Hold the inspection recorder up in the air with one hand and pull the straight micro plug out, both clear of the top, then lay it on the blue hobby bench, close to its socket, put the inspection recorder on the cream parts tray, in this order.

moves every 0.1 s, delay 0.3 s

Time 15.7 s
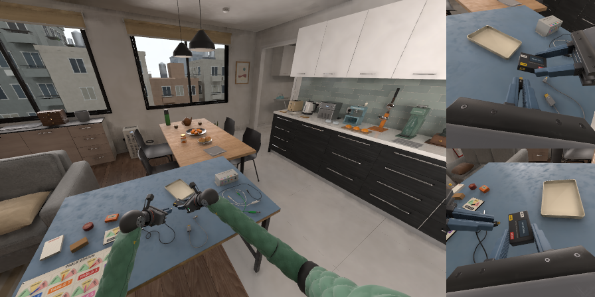C526 R442661400425556534541500591045e585671318 L429660390533557575591500459010e412688237

R500498531 L500538526
R501499529 L500545524500499499500e509499509
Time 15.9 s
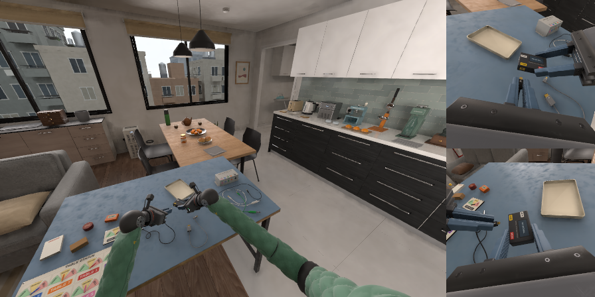C526 R442661400425556534541500591045e585671318 L429661390533557575591501459010e412688237

R501498519 L500538515e510501505
R501498506 L500524505e506501502
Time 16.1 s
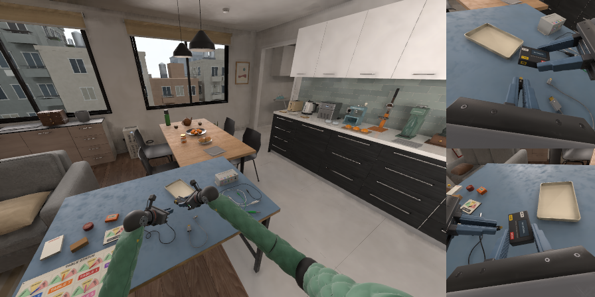C526 R442661407425556534541500591045e584669320 L429667395533557575591500459010e412688239

L499511499e501500502
L500504498500500500500
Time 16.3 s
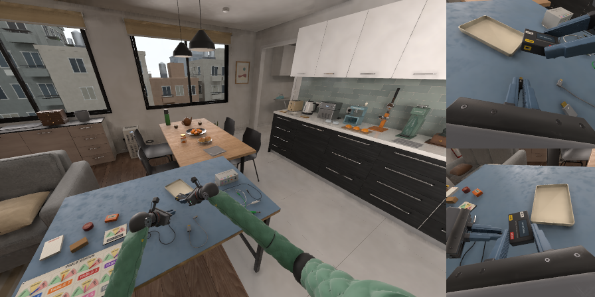C527 R443662412424556534541500591045e583667323 L429677400534557575591499459010e414688239

L500502499
R499499500 L500501500500500500520
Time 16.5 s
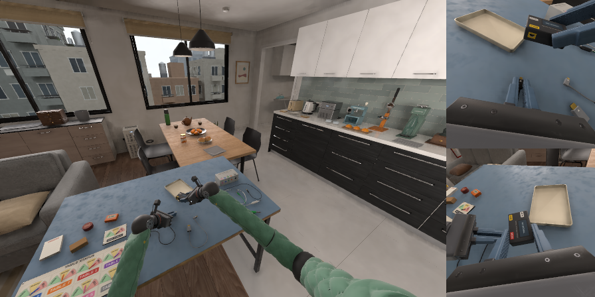C527 R443662413424556534541500591045e582667324 L429680400533557575592500460010e415688239

hold
hold
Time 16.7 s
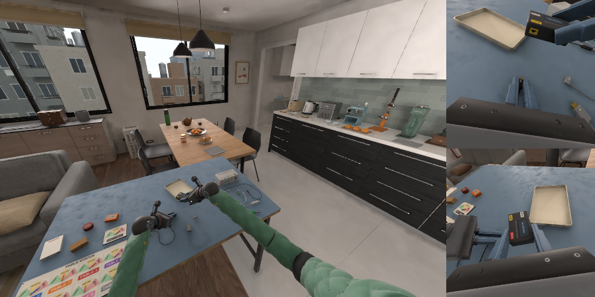C526 R443661413425556534541500591045e582667324 L429682401533557575592500460010e415688239

hold
hold
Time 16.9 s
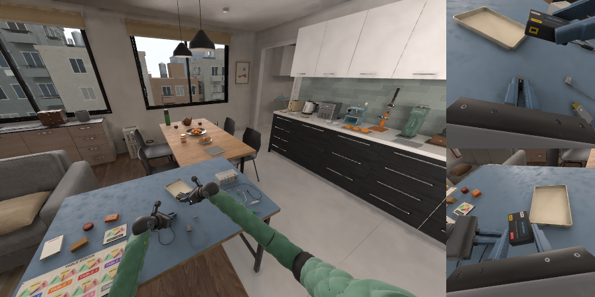C526 R442661413424556534541500591045e582667324 L429682401533557575592500460023e415688239

hold
hold
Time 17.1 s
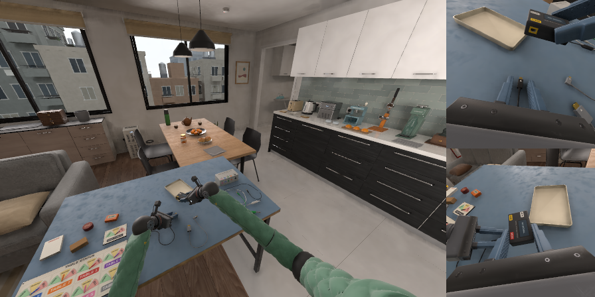C526 R442661413424556534541500591045e582667324 L429682401533557575592500460030e415688239

hold
hold
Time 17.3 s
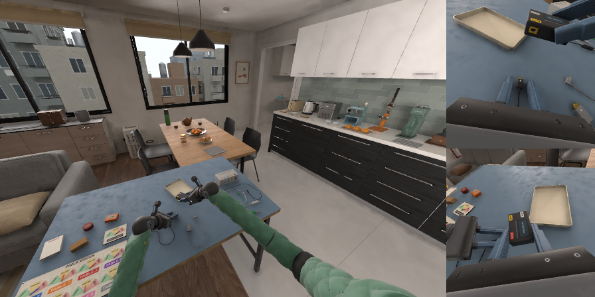C526 R442661413424556534541500591045e582667324 L429682401533557575592500460030e415688239

hold
hold
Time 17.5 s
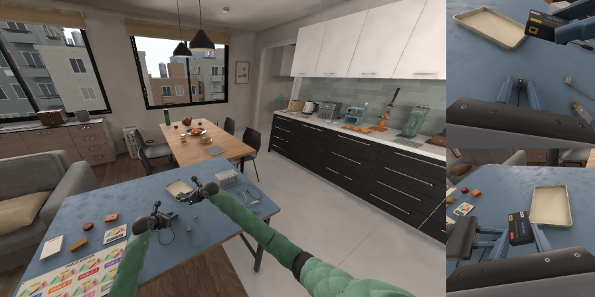C526 R442661413425556534541500591045e582667324 L429682401533557575592500460030e415688239

hold
R497498506500498500500 L496482491
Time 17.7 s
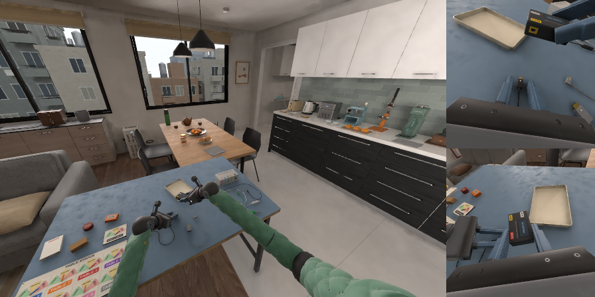C526 R442661413425556534541500591045e582667324 L429682401533557575592500460030e415688239

R493499516500496500500 L492466483500500500518
R486500532500494500500 L488457476e488498497
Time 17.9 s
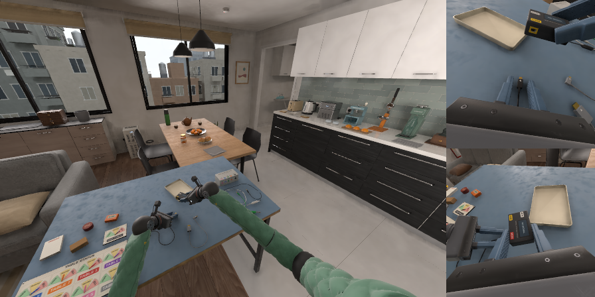C526 R442661413425556534541500591045e582667324 L429682401533557575592500460030e415688239

R481503545501491500500 L488458473500500500535e488498495
R478505553501489500500 L487461471e487498493
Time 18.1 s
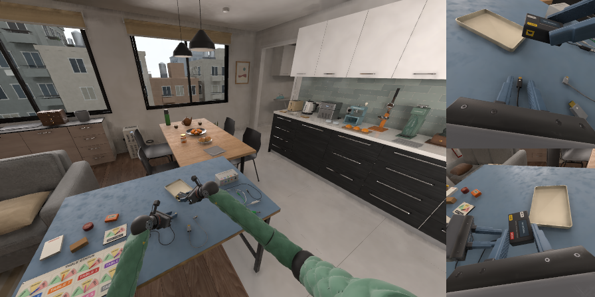C526 R442661414424556533540500592045e582666325 L429680400533557575592500460030e414688238

R479511551500489500500e459474534 L487468474e486498494
R481518545500490500500e457479527 L491477480e490498496
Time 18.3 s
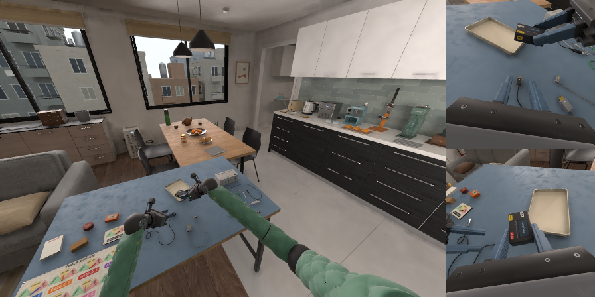C526 R438662423422556529535500594045e579663330 L426669394533557575592500460045e412688237

R485525535501491500500e459484519 L495486487e494498499
R491528523501493500500 L498492493
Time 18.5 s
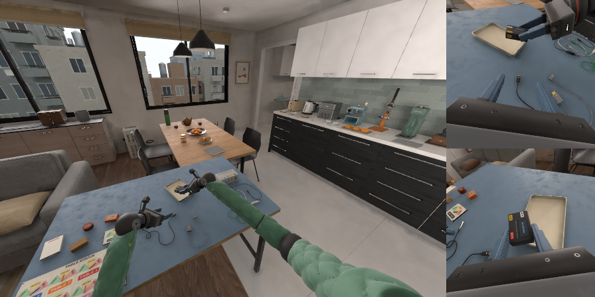C526 R434664434420556522527500596045e573658337 L423662388533557575592500460065e410688235

R495527511501495500500
R498521503500496500500
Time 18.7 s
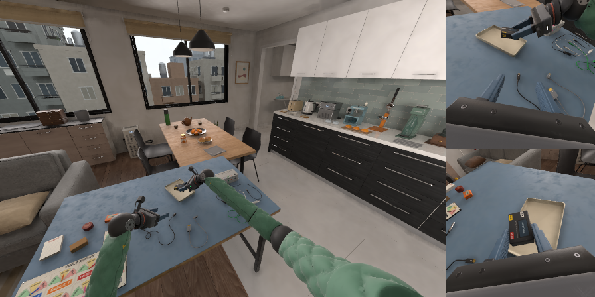C527 R431668443419556517520500598045e566653343 L422658385533557575592500460065e408687233

R500513500
R501506500500499500500 L500499499
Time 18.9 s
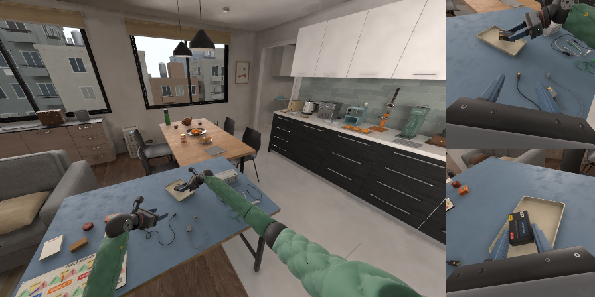C527 R429675447418556513515500599045e560651345 L421657383533557575592500460065e407687232

R501502499
R501500499
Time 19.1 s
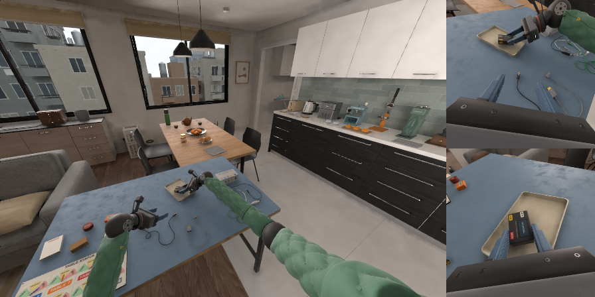C527 R428679447418556511513500599045e557651345 L421657383533557575592500460065e407687232

hold
R500499499
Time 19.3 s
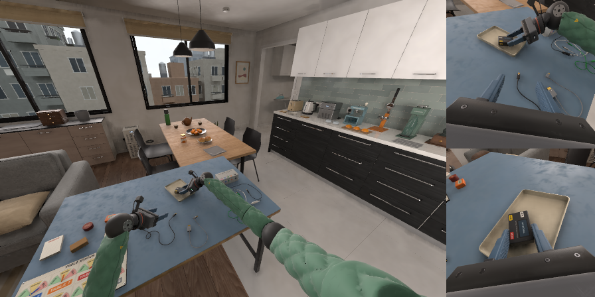C527 R428680447418556510512500599045e556651345 L421657383533557575592500460065e407687232

hold
hold
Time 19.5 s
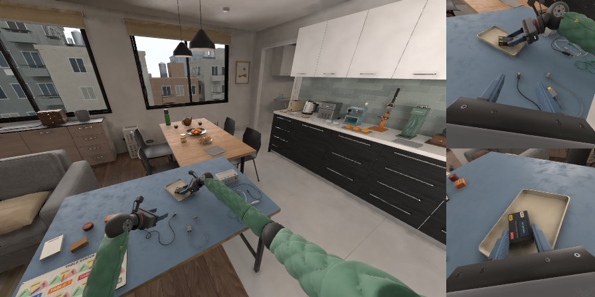C527 R429680447418556510512500599045e556651345 L421657383533557575592500460065e407687232

hold
R500499499500500500515
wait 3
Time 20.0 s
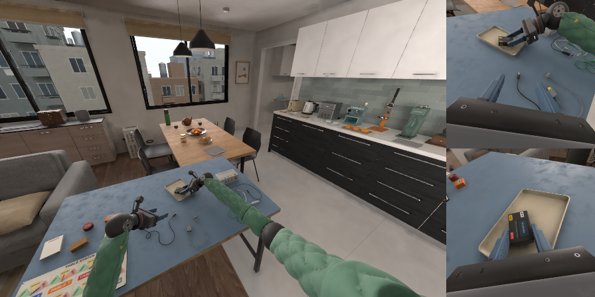C527 R428680448418556510512500599045e556651345 L421657384533557575592500460065e407687232

R501496499
R502488499
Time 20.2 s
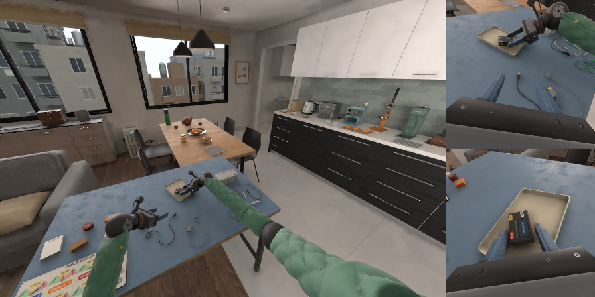C527 R428681448418556510512500599057e556651345 L421657384533557575592500460065e407687232

R504479499501500500510
R510468498
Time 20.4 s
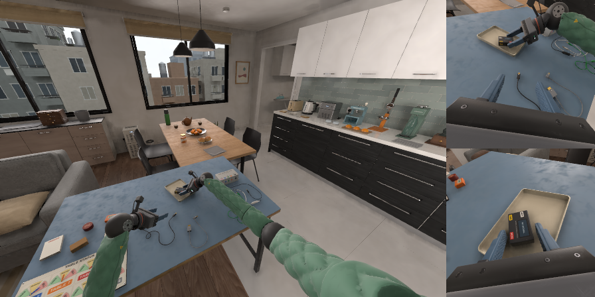C527 R428681447418556510512500599060e556651345 L421657384533557575592500460065e407687232

R517461497500500500520
R523457496e517493506
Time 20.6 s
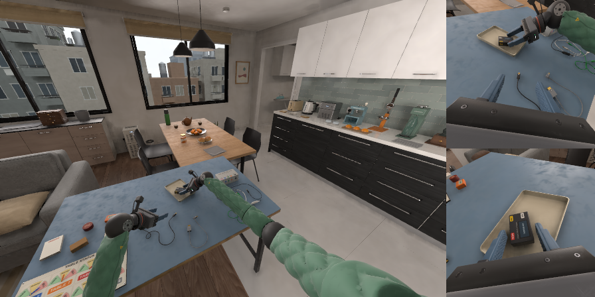C527 R429678447418556510512500599060e557651346 L421657383533557575592500460065e407687232

R525462496
R521472496
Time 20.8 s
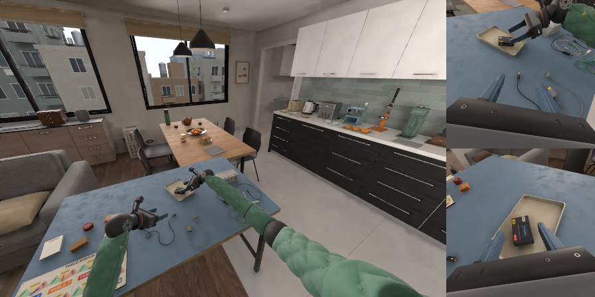C527 R431672447418556511513499599079e559650346 L421657383533557575592500460065e407687232

R514481498
R506491498
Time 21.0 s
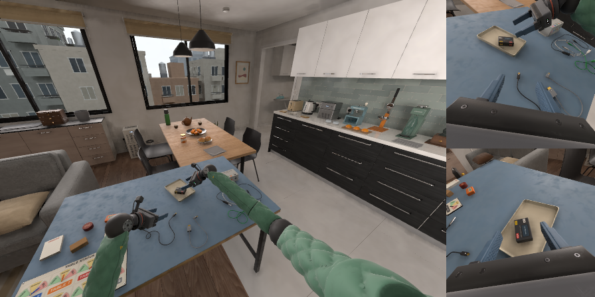C527 R434665447418556511513499599080e564648348 L421657383533557575592500460065e407687232

hold
R500499498
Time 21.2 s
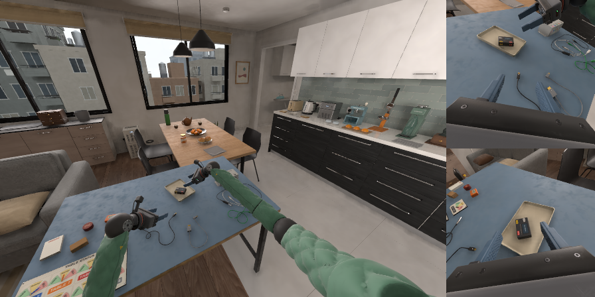C527 R440658446418556511513499599080e569648348 L421657384533557575592500460065e406687232

hold
hold
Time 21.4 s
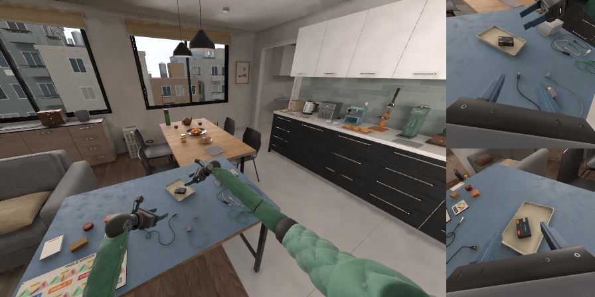C527 R441657446418556511513499599080e570647348 L421657384533557575592500460065e407687232

R500498499
hold
R501498499
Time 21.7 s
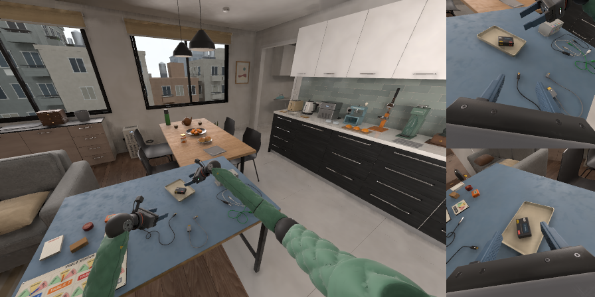C527 R441657446418556511512499599080e570647348 L421657384533557575592500460065e407687232

R501498499
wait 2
R500498499
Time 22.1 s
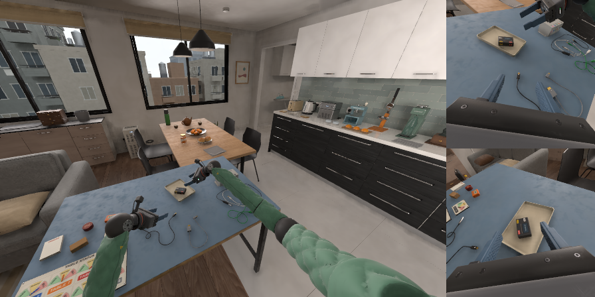C527 R441657446418556510512499599080e570647348 L421657384533557575592500460065e407687232

hold
hold
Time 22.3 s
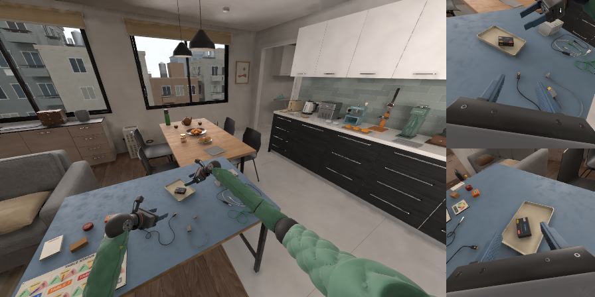C527 R441657446418556510512499599080e571647348 L421657384533557575592500460065e407687232

R500498499
hold
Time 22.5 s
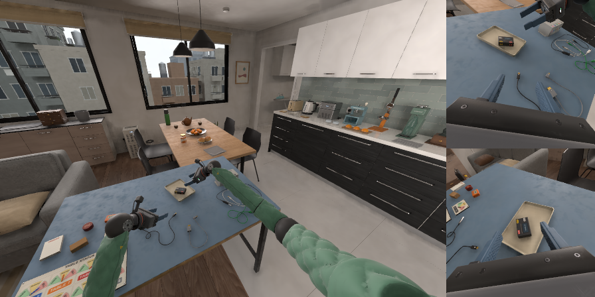C527 R441657446418556510512499599080e571647348 L421657384533557575592500460065e407687232

hold
hold
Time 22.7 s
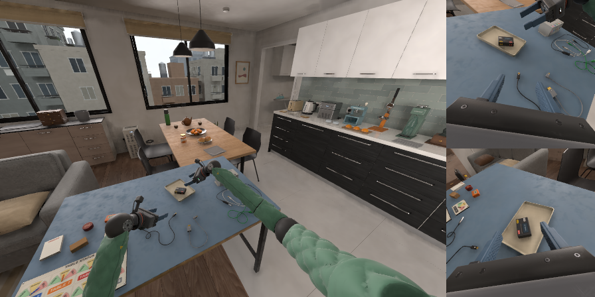C527 R441657446418556510512499599080e571647348 L421657384533557575592500460065e407687232

hold
hold
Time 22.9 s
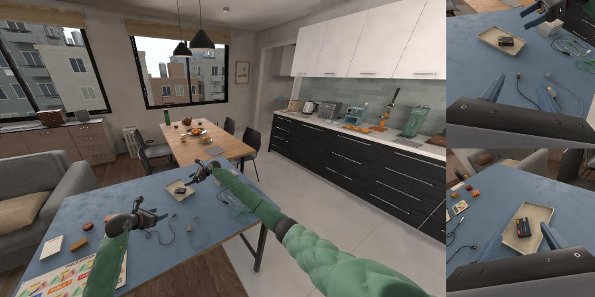C527 R441657446418556511512499599080e571647348 L421657384533557575592500460065e407687232

done
